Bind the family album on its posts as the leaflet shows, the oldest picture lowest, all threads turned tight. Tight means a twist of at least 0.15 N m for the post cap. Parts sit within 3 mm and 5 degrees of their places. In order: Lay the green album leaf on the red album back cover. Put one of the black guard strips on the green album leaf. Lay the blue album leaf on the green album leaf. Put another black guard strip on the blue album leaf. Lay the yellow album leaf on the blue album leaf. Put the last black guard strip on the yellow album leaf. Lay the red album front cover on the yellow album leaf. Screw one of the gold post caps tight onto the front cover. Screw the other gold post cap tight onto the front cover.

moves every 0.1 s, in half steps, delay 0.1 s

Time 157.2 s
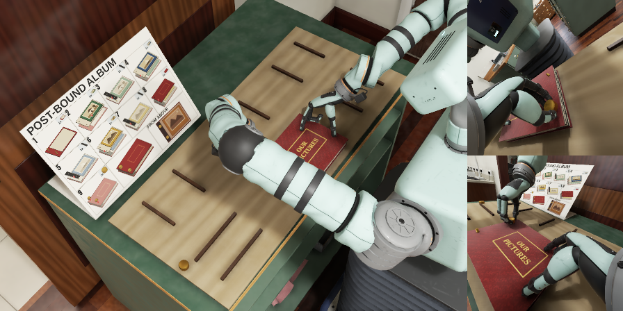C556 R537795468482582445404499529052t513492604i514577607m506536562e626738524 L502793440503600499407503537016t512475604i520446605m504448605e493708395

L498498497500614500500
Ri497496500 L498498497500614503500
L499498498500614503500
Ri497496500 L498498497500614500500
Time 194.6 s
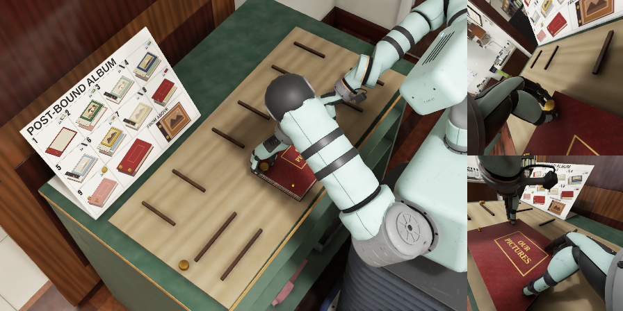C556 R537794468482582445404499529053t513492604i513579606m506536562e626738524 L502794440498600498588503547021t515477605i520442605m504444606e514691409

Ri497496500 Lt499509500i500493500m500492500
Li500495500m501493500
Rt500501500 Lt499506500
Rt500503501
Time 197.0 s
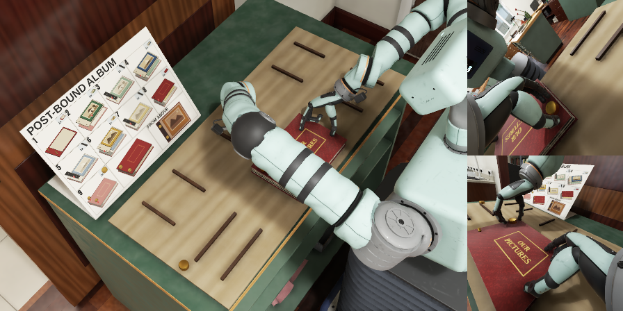C556 R536794468482582445404499529049t513496603i513578606m506536562e626738524 L501793440502600498425503566037t513486605i520436605m505436606e496709400

L500498497502398499500
Rt501499500 L500498497501400502500e468484426
Rt499496500i498495500 L502498496501400502500
Rt498495500 L503496498503398500500
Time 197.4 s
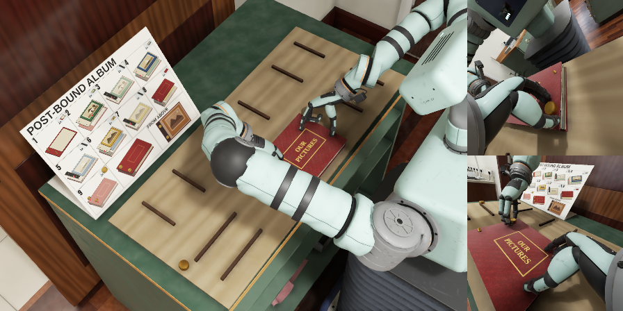C556 R536794468482582445404499529048t515497604i513578606m506536562e626738524 L501793440502600499400502494037t513486605i520436605m505436606e487707384

L503496498503398500500
L503500498503400500500
L503500498503422500500
L503498498501464502500
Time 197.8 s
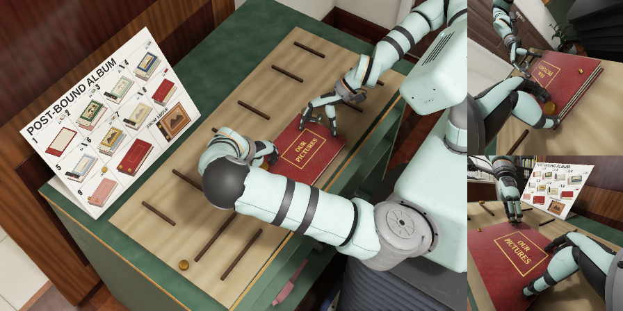C556 R536794468482582445404499529053t513491604i513578606m506536562e626738524 L501794440502600501434502425037t513486605i520436605m505436606e485701371

L502496499501492502500
Ri498494501
L502498499
hold
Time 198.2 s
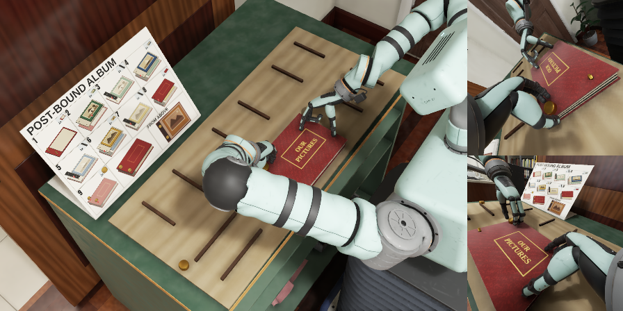C556 R536794468482582445404499529053t513491604i513578606m506536562e626738524 L501793440502600502447503415037t513486605i520436605m505436606e486699369

Ri498494500
L500498500t500494500i500506500m500506500
Ri498495500 Lt500488500i500511500m500512500
L500498500t500494499i500503499m500503499
Lt501481494i499509497m500509496
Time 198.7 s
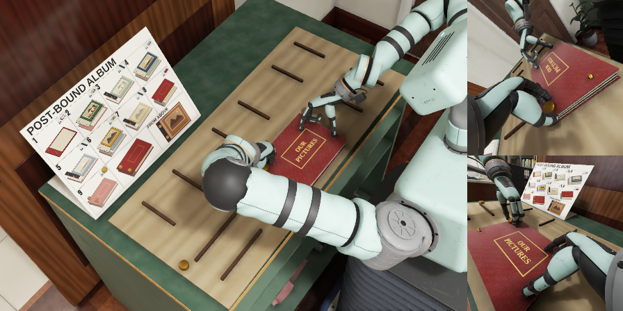C556 R536794468482582445404499529053t513491604i513578606m506536562e626738524 L501794440501600502447503415023t513479605i520443606m505443606e486699369

Lt500498500i500504500m500501499
Lt501488497i500507499m500508498
Lt503474489i499514496m499515494
Ri498494500 Lt504467483i498516493m499518492
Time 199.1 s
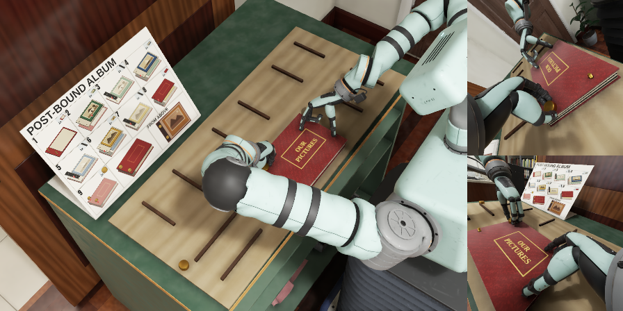C556 R536794468482582445404499529053t513491604i513578606m506536562e626738524 L501794440501600502447503415018t513476604i520446605m505444605e486699369

L500496500500512500500t503473488i498512495m499514494
Ri498494501 L500494500500530500500i497512496m499515494
Ri498493501 L501494502500556500500t503473488i497513496m499516494
Re496500501 L501496502500586500500t502471486i498515495m500516493e500530546
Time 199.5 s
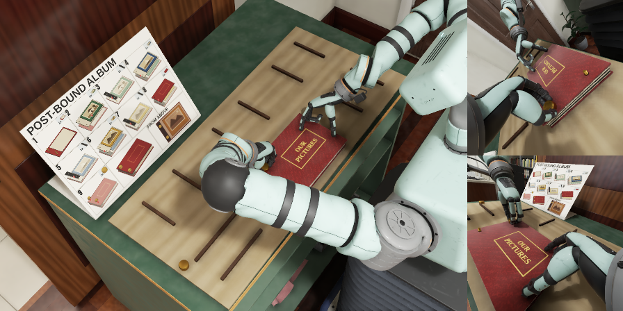C556 R536794468482582445404499529053t513491604i513578606m506536562e626738524 L501794440502600502433503426015t515474604i520446605m504446605e485701370

L500496500500604500500t501469485i498516494m501516493
L502496499498610501500t499472487i498515495m501514494
L502496499498610501500t497479492i498511497m499511496
Ri498494500 L502496499498610501500t497480492i499510496
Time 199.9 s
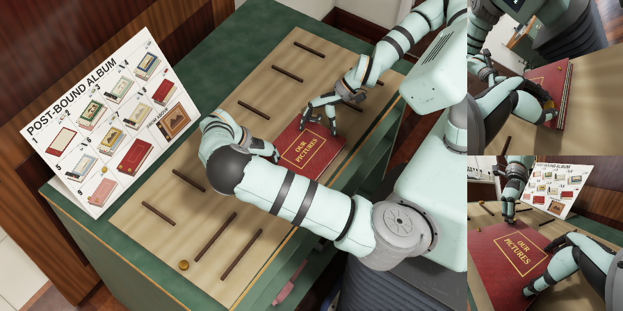C556 R536794468482582445404499529053t513491604i513578607m506536562e626738524 L501794440502600501400502494015t516474604i520446605m506446605e486707382

Ri498495500 L502496499498612501500t496485494i499508497m499509496
Ri497495500 L503496500498612501500t496486496i499507498m501508497e554504582
L503496500498610501500t497483494i499508497m501509496
L503496500498610501500t497478492i498510497m500511496
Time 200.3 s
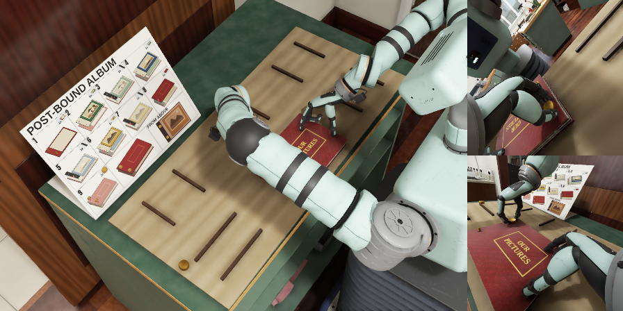C556 R536794468482582445404499529053t513491604i513578606m506536562e626738524 L501794440502600499429502571016t515475604i520446605m505446605e495710399

L502496499498612501500m500511495
L503496498498612501500t496478491i498511496m500512495e552468538
L503496498498612501500
L500494497500614500500
